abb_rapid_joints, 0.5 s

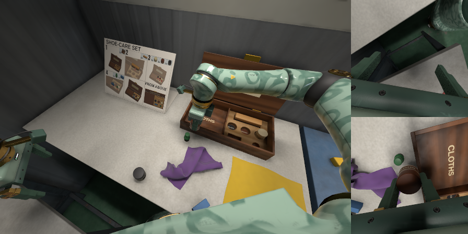R joints 83 42 -87 115 -137 107 -16, 426 -164 917, 0 0 -100, 80 -60 0, 41. L joints 98 85 -100 136 114 -100 3, 328 345 950, 0 0 -100, -98 -19 0, 110. Torso joints 321. Base. Head -12 52. Camera 146 -16 1349, 60 -13 -79, -21 -98 0
T_ROB_R: MoveAbsJ [83.2,42.2,-86.6,114.6,-136.5,107.4,-15.5], vmax, fine, tool0;
T_ROB_R: g_MoveTo 40.6;
T_ROB_L: MoveAbsJ [97.9,84.7,-99.7,135.5,114.0,-100.1,3.0], vmax, fine, tool0;
T_ROB_L: g_MoveTo 110.0;
Set_torso [320.6];
Set_base [0.0,0.0,0.0];
Set_head [-12.0,52.1];

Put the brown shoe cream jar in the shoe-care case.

T_ROB_R: MoveAbsJ [82.7,63.8,-86.7,118.9,-132.2,102.1,-29.7], vmax, fine, tool0;
T_ROB_R: g_MoveTo 1.2;
T_ROB_L: MoveAbsJ [97.9,84.6,-99.7,135.5,114.0,-100.2,3.1], vmax, fine, tool0;
Set_base [0.0,0.1,0.0];
